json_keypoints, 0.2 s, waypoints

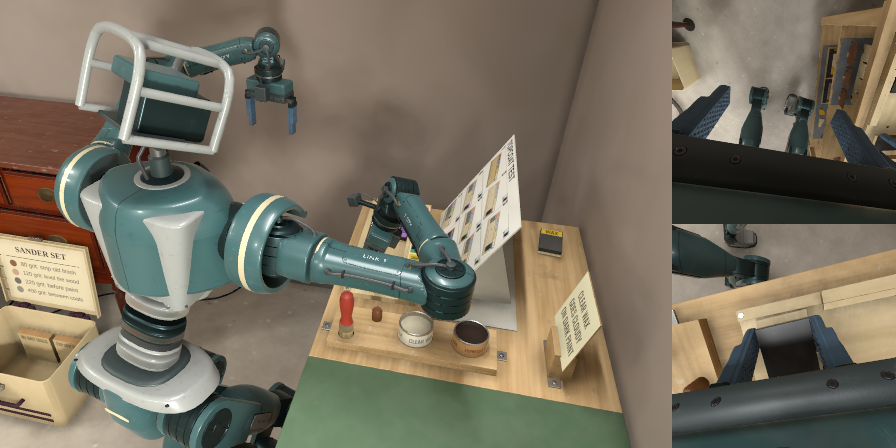R 312 -291 60, -9 33 -94, 97 25 -1, 55. L 481 58 263, 0 0 -100, 0 -100 0, 110. Base. Camera -614 -688 845, 74 38 -56, 46 -89 1
{"right": {"points": [322.2, -330.4, 172.8, 275.1, -300.3, 60.2, 348.2, -281.7, 59.8]}, "left": {"points": [480.8, 57.7, 383.3, 480.9, -7.3, 263.3, 480.7, 122.7, 263.3]}, "base": [0.0, 0.0, 0.000]}

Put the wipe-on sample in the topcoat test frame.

{"right": {"points": [327.6, -335.8, 154.6, 284.9, -295.9, 44.7, 349.2, -281.8, 44.6]}, "left": {"points": [480.9, 57.1, 382.6, 481.0, -7.8, 262.6, 480.8, 122.1, 262.6]}, "base": [0.0, 0.0, 0.001]}
